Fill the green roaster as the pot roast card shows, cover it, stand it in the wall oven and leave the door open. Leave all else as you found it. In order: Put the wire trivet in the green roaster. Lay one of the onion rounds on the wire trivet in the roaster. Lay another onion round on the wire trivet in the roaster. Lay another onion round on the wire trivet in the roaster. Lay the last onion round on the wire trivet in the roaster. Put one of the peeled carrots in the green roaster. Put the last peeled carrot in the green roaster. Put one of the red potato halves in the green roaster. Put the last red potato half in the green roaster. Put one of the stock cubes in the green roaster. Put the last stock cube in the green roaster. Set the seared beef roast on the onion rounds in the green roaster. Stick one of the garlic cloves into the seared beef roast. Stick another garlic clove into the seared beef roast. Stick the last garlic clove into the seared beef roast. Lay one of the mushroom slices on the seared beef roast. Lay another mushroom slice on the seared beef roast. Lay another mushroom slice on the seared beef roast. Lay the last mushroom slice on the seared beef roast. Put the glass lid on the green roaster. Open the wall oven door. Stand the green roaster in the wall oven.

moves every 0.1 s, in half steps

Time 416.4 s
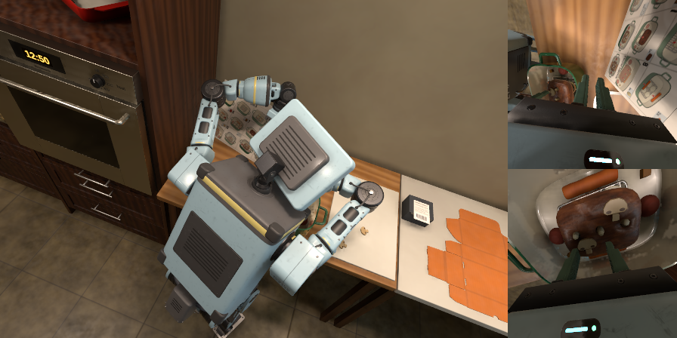C551 R564774434501600501590500457049e633714400 L547746503475595481551530581015e486706510

R615474512501534494500e551486426
R627494512499536493500e551502426
R627500512501536494500e546508427
R627506507501538494500e541510427
R628508501502540492500
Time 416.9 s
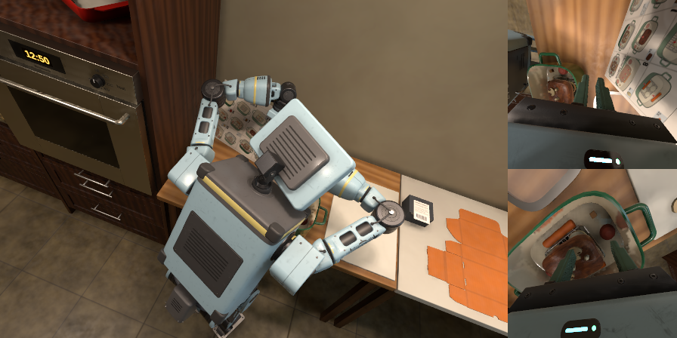C551 R596772437506600500572496430065e645714381 L547747503475595481551530581015e486706510

R627512494502540492500
R626516489504540493500
R623520482505538491500
R621524477505538491500e518514436
R618530470504540493500
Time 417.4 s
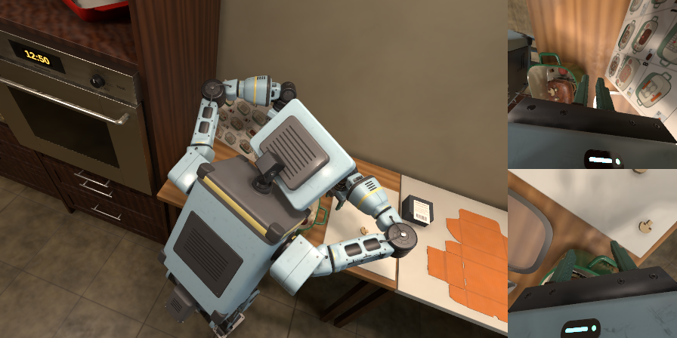C551 R630776434512599500542495409065e653719362 L547746503475595481551530581015e486706510

R616532465504540493500
R614536457505538491500
R613536454507538492500e507520439
R606536454507536492500
R594532459504532493500
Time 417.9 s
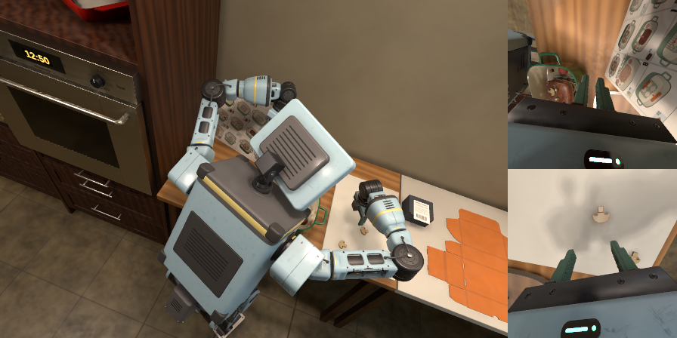C551 R661786423518598500507499400065e655725346 L547746503475595481551530581015e486705510

R570526470503524495500
R545514482502516497500
R521506491
R505502498501502498500
hold
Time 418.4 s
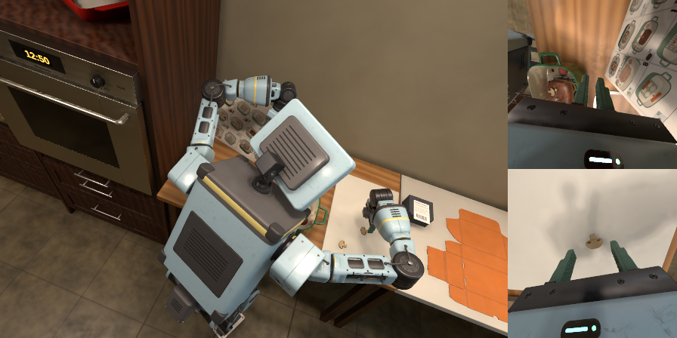C551 R671790418521598499493500400065e655728342 L547746503475595481551530581015e486706510

hold
R500510500500498500497
R501526498500498500496
R501546498500496500500
R501560498500496500497
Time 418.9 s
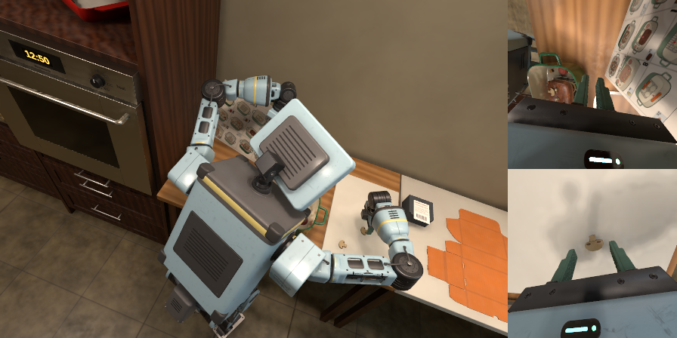C551 R671795418521598499495500400061e656730342 L547746503475595481551530581015e486706510

R501552498500496500500
R501536498500498500497e501506503
R501516498
R500504500500500500497
hold
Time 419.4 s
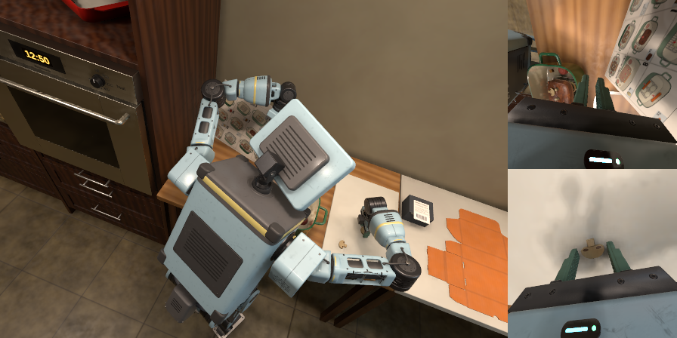C551 R672803417521598499497500400052e656733343 L547746503475595481551530581015e486706510

R500500500500500500497
hold
R500500500500500500497
hold
R500500500500500500497
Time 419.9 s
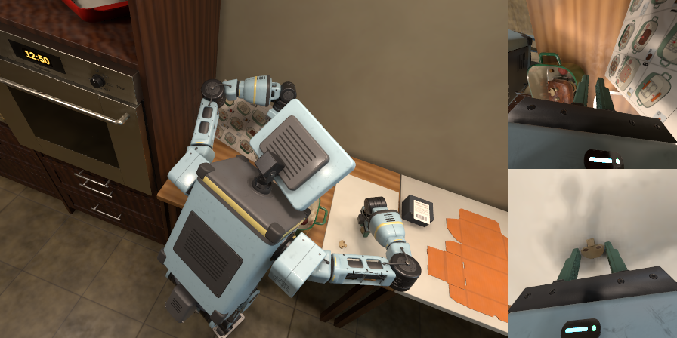C551 R672803417521598499497500400046e656733343 L547746503475595481551530581015e486706510

hold
R500500500500500500497
hold
hold
hold
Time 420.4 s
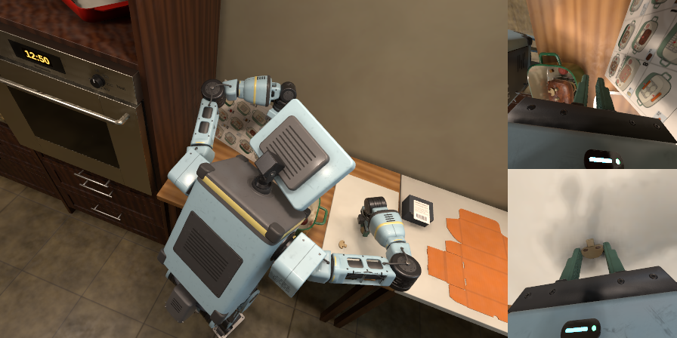C551 R672803417521598499497500400040e656733343 L547746503475595481551530581015e486706510

R500484500500500500497
R497464501500500500496
R486434504500506500500
R473412508501514503500
R447406516501528503500
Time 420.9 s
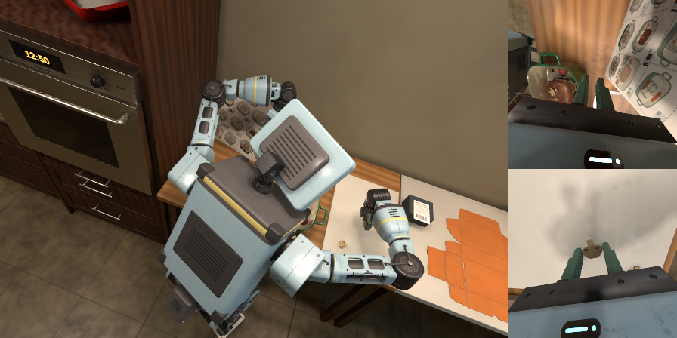C551 R669790418520598499492501400037e655728342 L547746503475595481551530581015e486706510

R421418522501540503500e495458534
R401440529502550504500e493458549
R387460533503558506500e493468558
R380476533502562505500e491474564
R380482533502562505500e485474574
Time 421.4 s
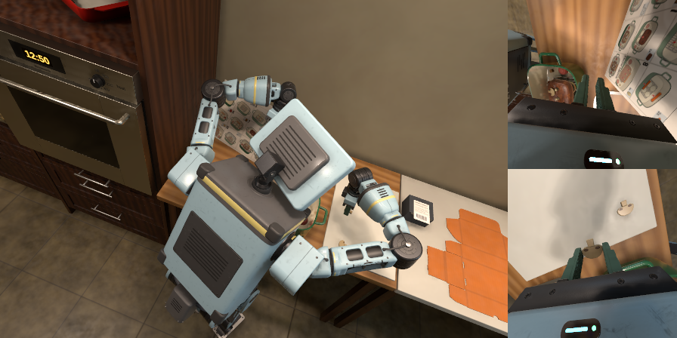C551 R639775426514599492443501418037e654719355 L547746503475595481551530581015e486706510

R379488535502562504500e482476577
R378492537501562503500e478478579
R378496537500562504500e472478583
R376498536500562504500e464476583
R379502535499562502500
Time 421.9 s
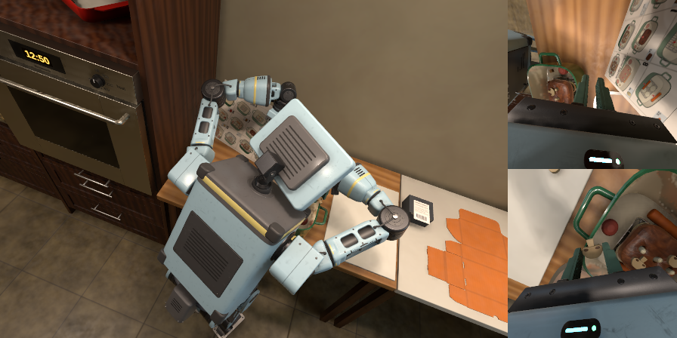C551 R607773436506599486407500462037e647712377 L547746503475595481551530581015e486706510

R379506535497564501500
R378512537496564502500e448488583
R378516537496562502500e439488583
R379516535496562500500e435490578
R385520533496560500500e436500572
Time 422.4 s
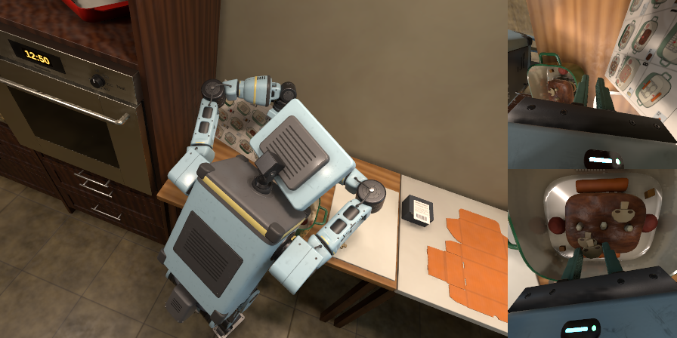C551 R575776445497598481402500519037e631709399 L547746503475595481551530581015e486706510

R414532527497544501500e451508555
R444546517499528502500e469520538
R476542510501514503500e486518520
R494528503502506501512e498514508
Re502506501
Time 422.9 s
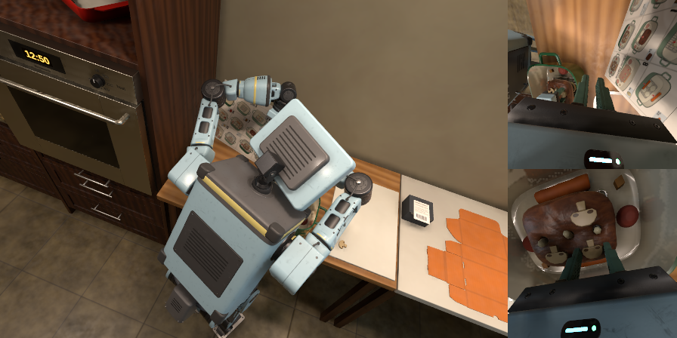C551 R564785448493598481407500537048e623712409 L547746503475595481551530581015e486706510

hold
hold
R500500500
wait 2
R502486501
R505466498500496500500
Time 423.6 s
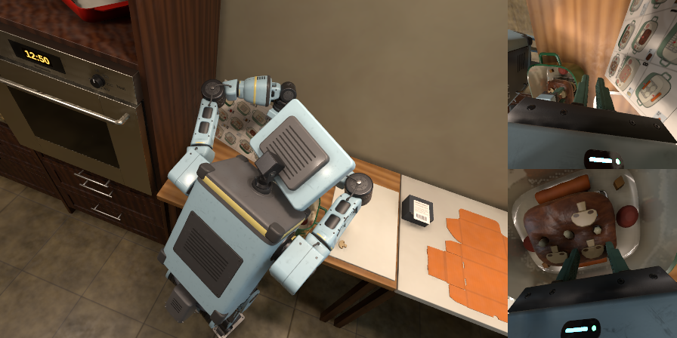C551 R564783448492598481407500537049e624712408 L547746503475595481551530581015e486706510

R519440488500488500500
R538426473502476501515e525466459
R568440458503460499500e545474441
R590464443503448499500e560490426
R603484436503440499500e568508417
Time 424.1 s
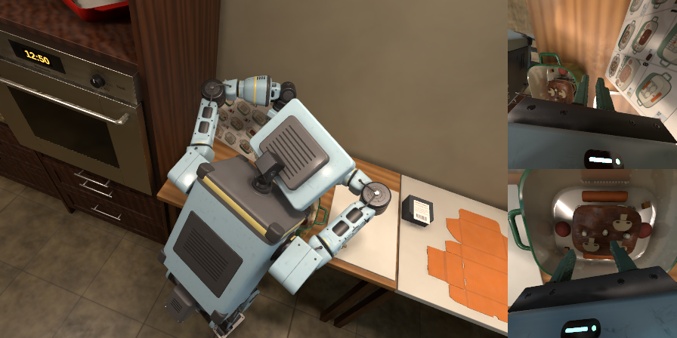C551 R580769438498598482400499505064e633706396 L547746503475595481551530581015e486706510

R605494436503438499500e565514410
R605504433501438498500e560520406
R605508433501438498500e553526402
R605514433498438499500e547534400
R604520435497438498500e541534395
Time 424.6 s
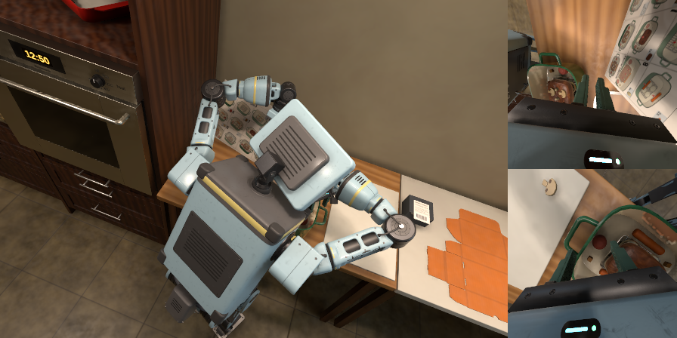C551 R608771420508599486414500449064e649712369 L547746503475595481551530581015e486706510

R603524436498438496500
R603530436498438496500
R603534436496440495500
R597538438496442495500
R586546445496448495500e497534404
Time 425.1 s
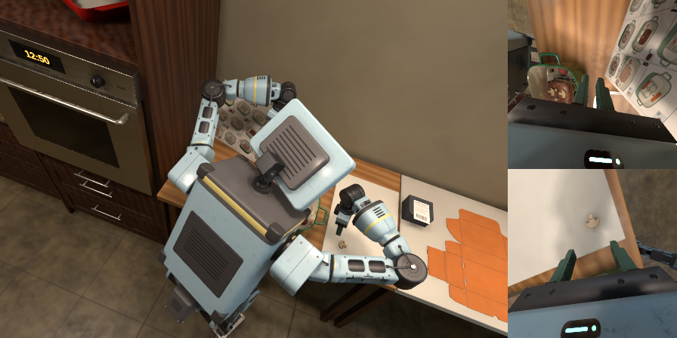C551 R632778405516598491449500414064e655724340 L547746503475595481551530581015e486705510

R571554455498458496500
R542550475499474497500
R517540491
R503522499
hold
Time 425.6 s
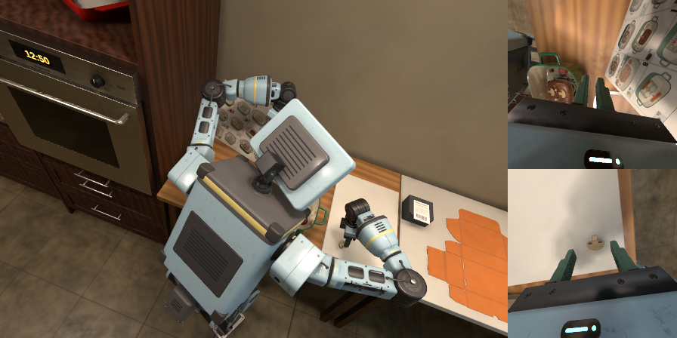C551 R642790399520598493468500405064e654730329 L547746503475595481551530581015e486706510

R500500500500500500500
hold
hold
R500512500500502500497
R498526499500504500500
R498548496498506499500
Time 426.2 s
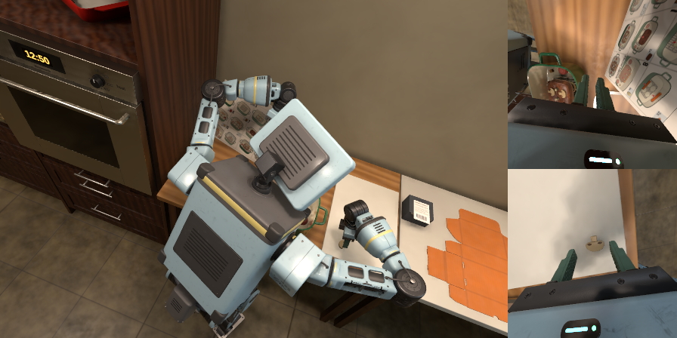C551 R642793399520598493466500406061e654731329 L547746503475595481551530581015e486706510

R496560495498508499497
R497552498500508500500
R498534499503506499497
R498518499
R499506497500500500497
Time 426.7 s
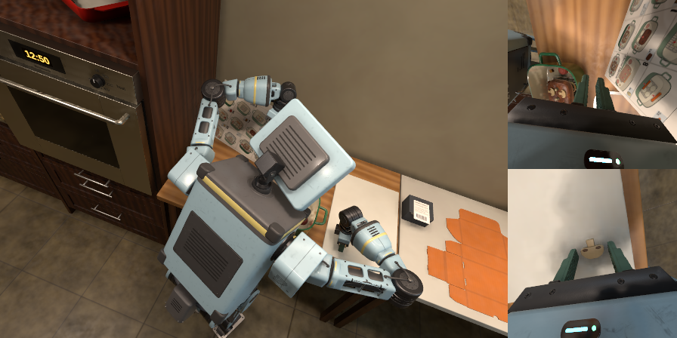C551 R642803398520598492462500408052e654735330 L547746503475595481551530581015e486706510

hold
R500500500500500500497
hold
R500500500500500500497
hold
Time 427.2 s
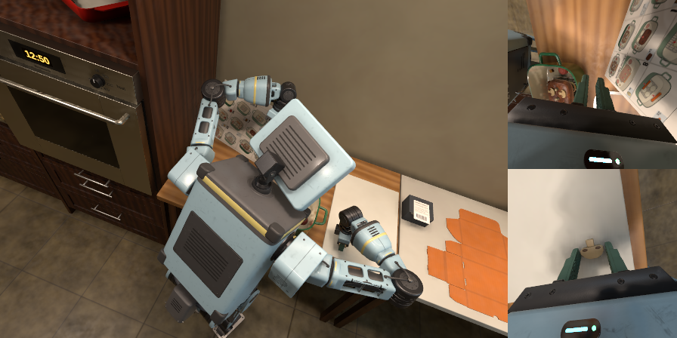C551 R642803398519598492462500408046e654735330 L547746503475595481551530581015e486706510

R500500500500500500497
hold
R500500500500500500497
hold
hold
hold
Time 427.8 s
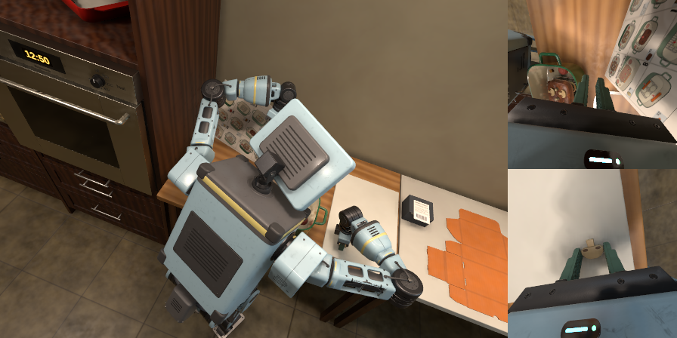C551 R642803398519598492462500408040e654735330 L547746503475595481551530581015e486706510

R500484500500500500497
R497462501500502500496
R488430505500508500500e500466504
R475404511502516501500
R449400524502532501500
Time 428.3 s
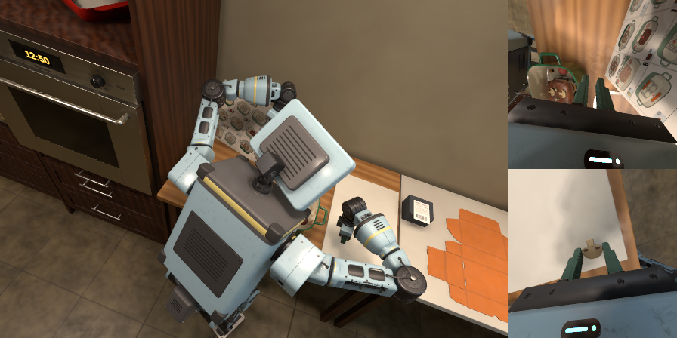C551 R638787400518598491453501412037e654729331 L547746503475595481551530581015e486706510

R424412533502550504500
R403434542502564504500e500446590
R390456548504574505500e493448602
R382476550502578504500e485454611
R379490551500580504500e477466618
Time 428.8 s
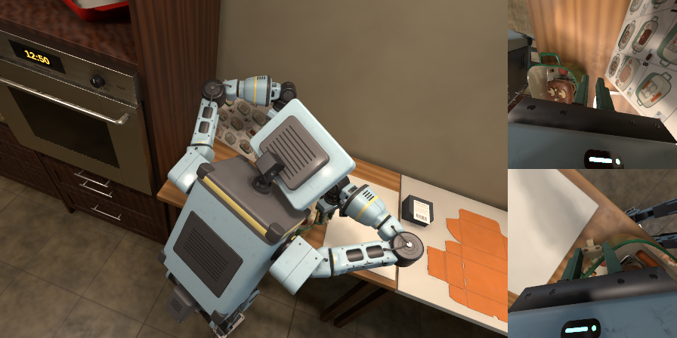C551 R614773410510599486414501449037e653716355 L547746503475595481551530581015e486706510

R380500554498580503500e469468616
R380510554498580503500e463474610
R378518553497580501500e455478608
R384528551497578501500e449486602
R408542540496560502500
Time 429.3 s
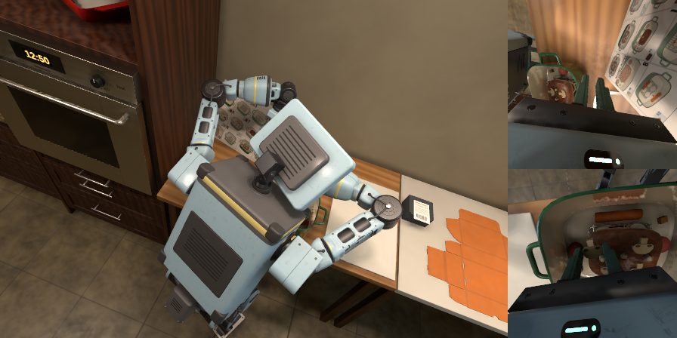C551 R582776424497598481402501519037e642709385 L547746503475595481551530581015e486706510

R440552526498540503500
R472544514501520503500
R491528504502508501512
R497514501
hold
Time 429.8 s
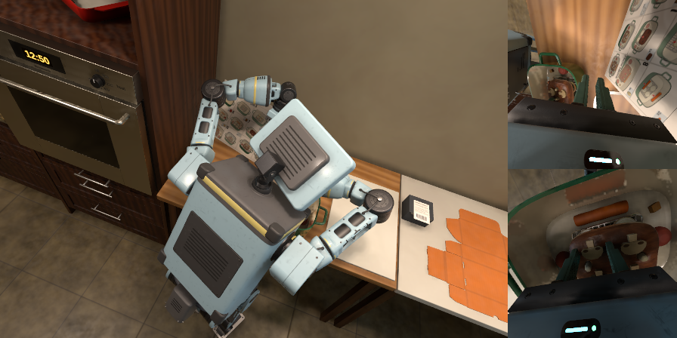C551 R574785427492598481407500537049e638713393 L547746503475595481551530581015e486706510

hold
hold
hold
R502484501
R503464506500498500500
R513438526504494500500
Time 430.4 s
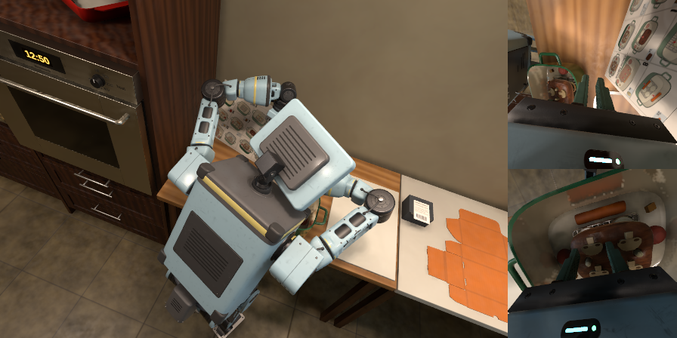C551 R575780428492598481407500536049e638711392 L547746503475595481551530581015e486706510

R526428551509490500521
R541446581516486500500e495484497
R553474606521480500500e495502509
R558496616523478499500e493516521
R559508619523478499500e492524526
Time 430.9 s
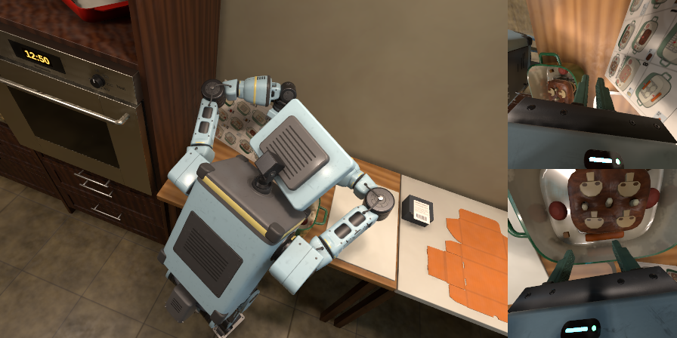C551 R587771453493600497402494520070e637710393 L547746503475595481551530581015e486706510

R559514619523478499500
R559520619524478498500
R559528619525478496500
R558534616525478496500e482540540
R557538615524478495500e475540541
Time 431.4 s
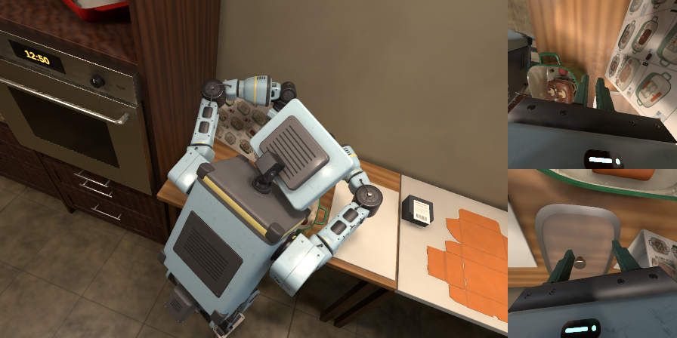C551 R603777484494598516400494499070e634720402 L547746503475595481551530581015e486706510

R556542612524480495500e470546545
R554546608522482494500e463548546
R549540599522482494500
R536532574516486495500
R522522547511492497500
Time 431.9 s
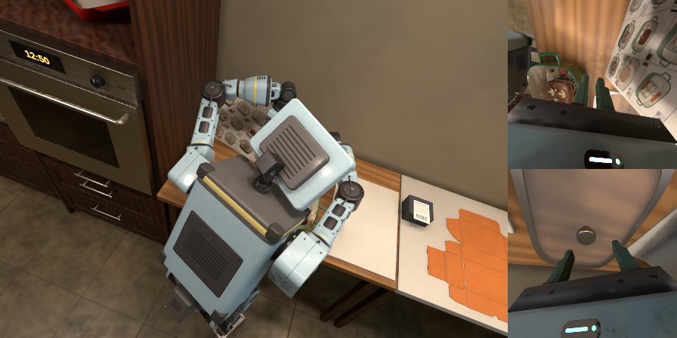C551 R615786507493595530401498484070e624732414 L547746503475595481551530581015e486705510

R510510524
R502504508504498498500
hold
R500502500
R500504500500502500488
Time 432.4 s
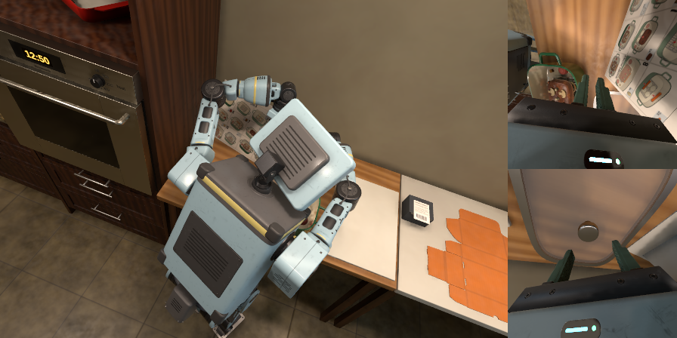C551 R616787510494594533402500482070e622733415 L547746503475595481551530581015e486705510

R502512501
R502524501
R503546499
R503560499502502501500
R502550501
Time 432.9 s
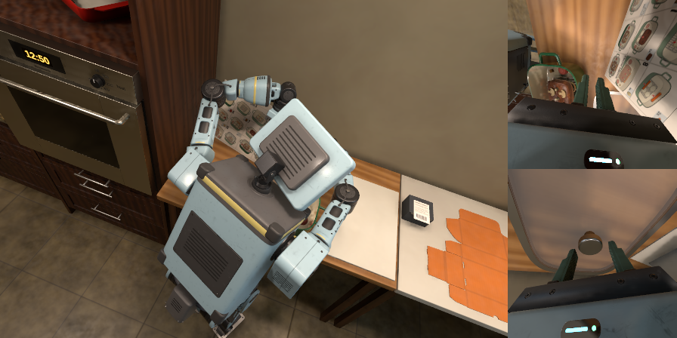C551 R616797510494594534401500483058e622738415 L547746503475595481551530581015e486705510

R502534501
R500516500
hold
hold
R500500500500500500472
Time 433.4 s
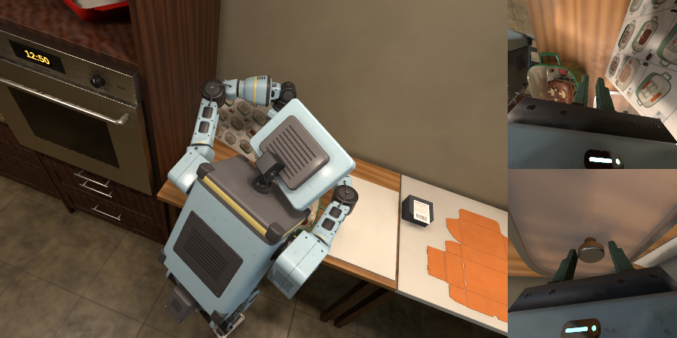C551 R616800510494594534401500483058e622741415 L547746503475595481551530581015e486705510

hold
hold
R500500500
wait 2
R500488500
R500472500e501478503
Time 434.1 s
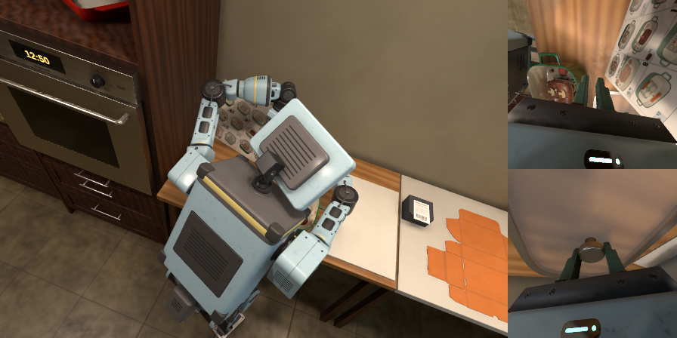C551 R616800510494594534401500483041e622741415 L547747503475595481551530581015e486705510

R500440500
R498414499
R497392494501504498500
R494386487500508500500
R485388478500514500500e509432484
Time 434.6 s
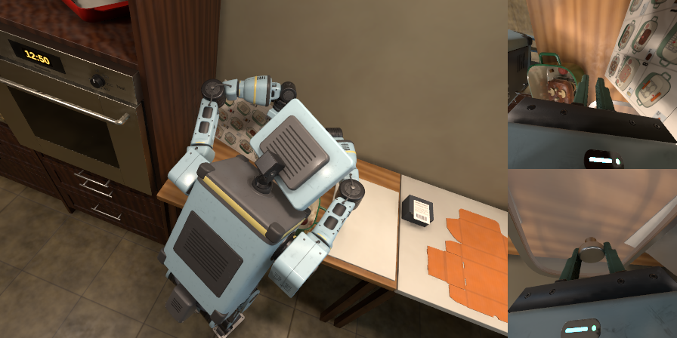C551 R616776509496594534401500488041e623729414 L547746503475595481551530581015e486706510

R477398464497522501500e513428473
R466412446497532501500e520432465
R457426430495540502500e519430458
R449454416495548502500e519442458
R445470411495552502500e514446460
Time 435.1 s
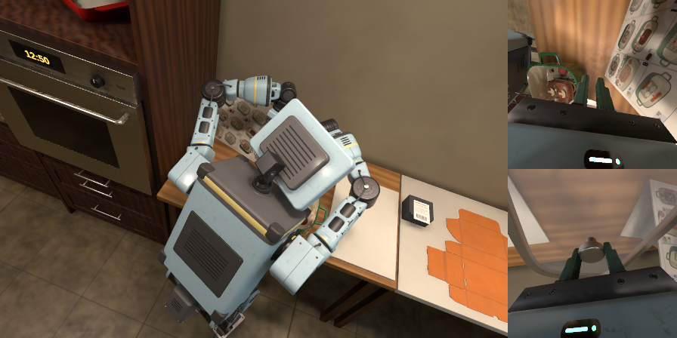C551 R605758491507595529403500525041e628711404 L547747503475595481551530581015e486706510

R442486407495554502500e506448465
R440492406495554502500e500454472
R441502405497554501500e496458475
R441508405498554499500e490460481
R443512406501554498500e483460486
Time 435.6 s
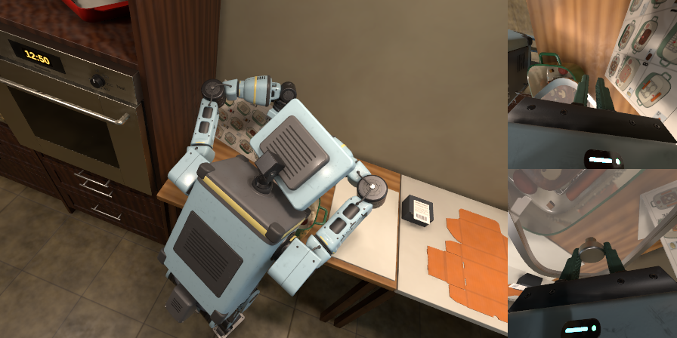C551 R591759469519596521426501567041e627699397 L547746503475595481551530581015e486706510

R441518409502554497500e476462493
R442524407502554497500e469466501
R443524410502552497500e474480509
R448524418502548497500e481498517
R454522428502542497500
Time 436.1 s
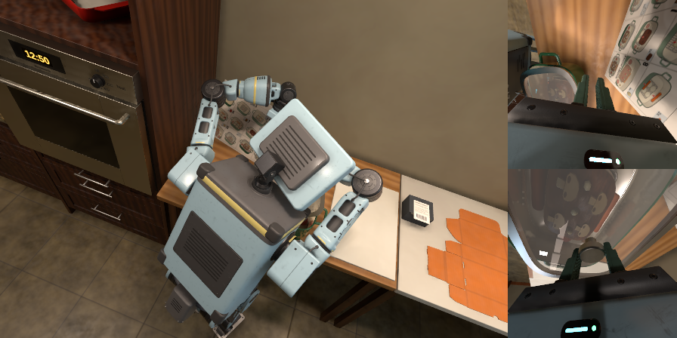C551 R576765445531595510467500595041e621692398 L547747503475595481551530581015e486706510

R465514448502530497500
R478506467501516498500
R490500485500506500500
hold
hold
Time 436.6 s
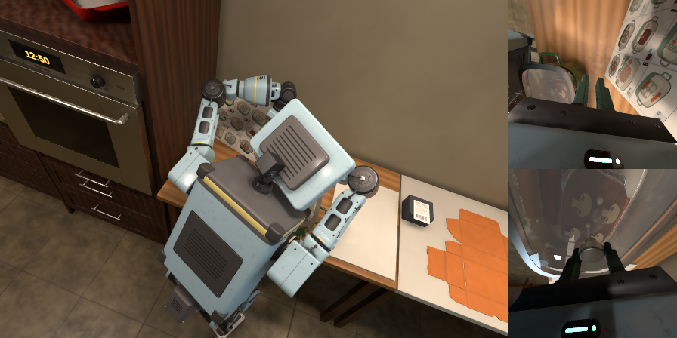C551 R571768437534594506482500598041e617691400 L547746503475595481551530581015e486706510

hold
hold
R498496499
hold
R497496498
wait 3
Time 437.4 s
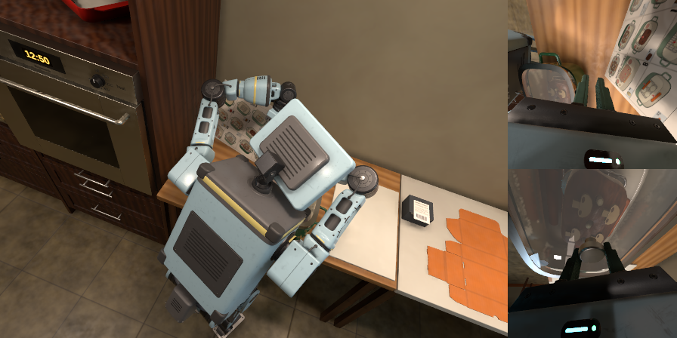C551 R571768437534594506482500598041e617691400 L547746503475595481551530581015e486706510

R502506501500502500500
R504518500
R504524500500502500500
R503520499
R501514498
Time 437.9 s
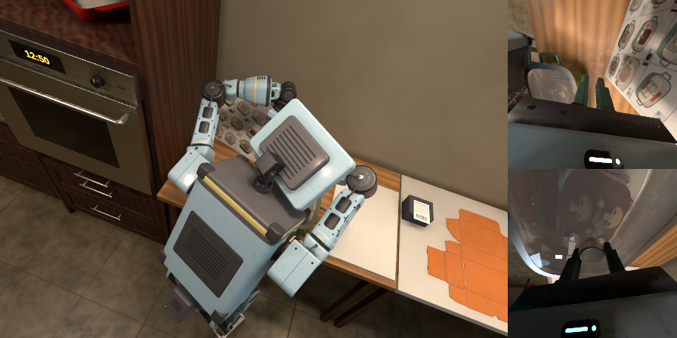C551 R572774437534594505484500599041e617693402 L547746503475595481551530581015e486706510

R498510499
R498504499
hold
R500502500
hold
R500496500
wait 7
R498496499500500500521
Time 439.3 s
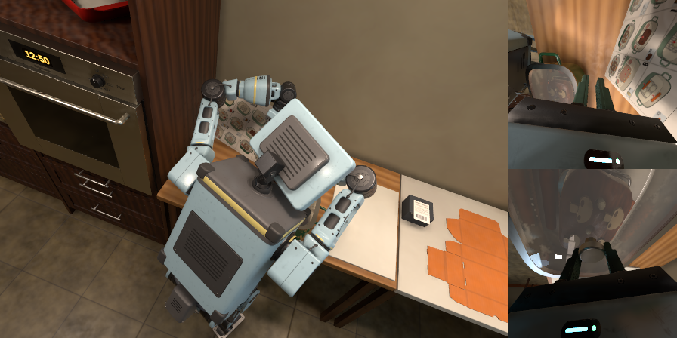C551 R572774437534594505484500599041e617694402 L547746503475595481551530581015e486706510

R500500500
hold
hold
hold
R500494500
